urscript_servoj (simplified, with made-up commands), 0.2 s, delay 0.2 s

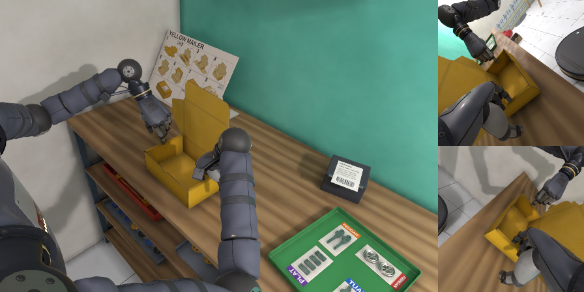R joints 51 12 -48 89 60 -86 -42, 528 24 896, 19 -11 -98, -7 99 -13, 40, tips 15 10 124, 16 87 125, 6 43 74, -10 40 66, -21 39 59. L joints 33 48 -18 98 80 -91 -65, 511 302 910, 19 11 -98, -7 99 10, 36, tips 15 -11 124, 14 -80 125, 6 -44 74, -10 -40 66, -21 -39 60. Torso joints 676. Base. Camera 133 -424 1501, 53 59 -61, 77 -64 6
right: servoj([0.8970, 0.2034, -0.8436, 1.5585, 1.0445, -1.5041, -0.7376])
right: rq_move(149)
right: set_thumb([0.015, 0.010, 0.124])
right: set_index([0.016, 0.087, 0.125])
right: set_middle([0.006, 0.043, 0.074])
right: set_ring([-0.010, 0.040, 0.066])
right: set_little([-0.021, 0.039, 0.059])
left: servoj([0.5745, 0.8331, -0.3074, 1.7105, 1.4043, -1.5964, -1.1370])
left: rq_move(159)
left: set_thumb([0.015, -0.011, 0.124])
left: set_index([0.014, -0.080, 0.125])
left: set_middle([0.006, -0.044, 0.074])
left: set_ring([-0.010, -0.040, 0.066])
left: set_little([-0.021, -0.039, 0.060])
set_torso([0.676])
set_base([0.000, 0.000, 0.0000])

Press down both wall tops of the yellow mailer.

right: servoj([0.9245, 0.1843, -0.8431, 1.5407, 1.0488, -1.5246, -0.7252])
right: rq_move(164)
right: set_index([0.016, 0.076, 0.125])
right: set_middle([0.006, 0.044, 0.074])
right: set_ring([-0.010, 0.040, 0.065])
left: servoj([0.5746, 0.8245, -0.3391, 1.6884, 1.3681, -1.5990, -1.1454])
left: rq_move(148)
left: set_index([0.019, -0.090, 0.126])
left: set_middle([0.006, -0.043, 0.074])
left: set_ring([-0.011, -0.040, 0.066])
set_torso([0.675])
set_base([0.000, 0.000, -0.0004])
